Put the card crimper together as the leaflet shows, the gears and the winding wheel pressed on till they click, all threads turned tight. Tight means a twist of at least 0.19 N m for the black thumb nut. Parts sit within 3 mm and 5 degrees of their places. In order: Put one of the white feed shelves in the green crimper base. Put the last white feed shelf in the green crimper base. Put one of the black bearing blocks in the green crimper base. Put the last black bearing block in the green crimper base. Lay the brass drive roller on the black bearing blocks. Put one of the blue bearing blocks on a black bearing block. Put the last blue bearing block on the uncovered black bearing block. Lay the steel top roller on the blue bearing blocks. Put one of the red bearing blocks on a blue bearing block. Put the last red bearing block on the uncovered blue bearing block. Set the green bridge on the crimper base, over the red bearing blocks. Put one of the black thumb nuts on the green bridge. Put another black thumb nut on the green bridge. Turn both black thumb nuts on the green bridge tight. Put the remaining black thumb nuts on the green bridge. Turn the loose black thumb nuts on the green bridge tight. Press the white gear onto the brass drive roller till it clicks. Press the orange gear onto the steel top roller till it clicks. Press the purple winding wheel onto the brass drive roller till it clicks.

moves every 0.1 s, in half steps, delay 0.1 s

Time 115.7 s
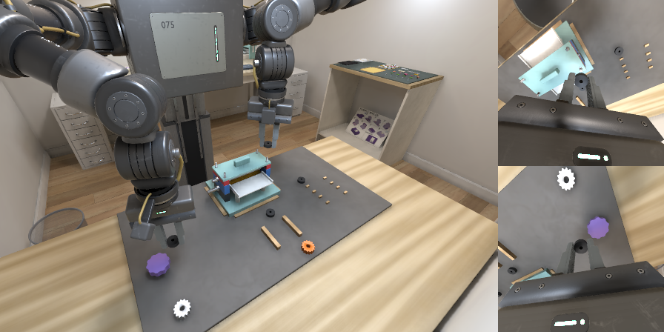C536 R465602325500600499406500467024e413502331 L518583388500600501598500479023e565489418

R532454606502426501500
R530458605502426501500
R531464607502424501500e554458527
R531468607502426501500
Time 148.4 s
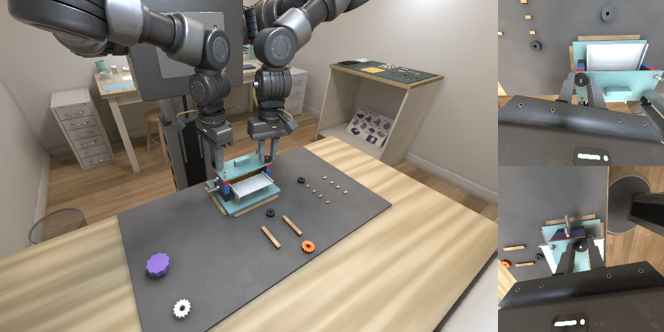C536 R482595381500600500439500579024e443499343 L518595388500600500405500469024e561490414

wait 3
L500502500
hold
hold
R500500500500530500500e500496500 L500502500500532500500e494492499
R500500500500554500500 L500502500500556500500
R498500499500550500500 L500502500500552500500
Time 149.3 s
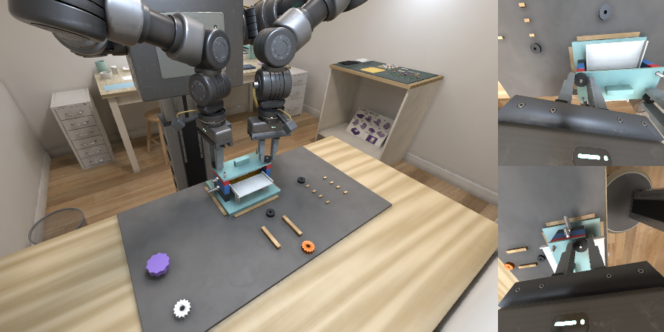C536 R482595381500600500452500588025e443498343 L518595388500600500401500484025e560489414

hold
hold
hold
R500500500500530500500 L500500500500532500500
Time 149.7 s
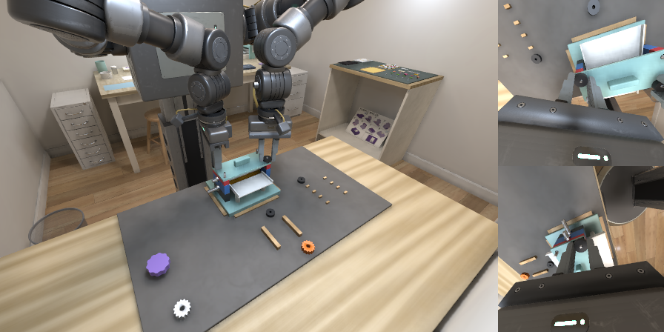C536 R481595381500600500462500592023e442499343 L518595388500600500400500495024e560489414

R500500500500554500500 L500500500500556500500
R500500500500550500500 L500500500500552500500
hold
hold
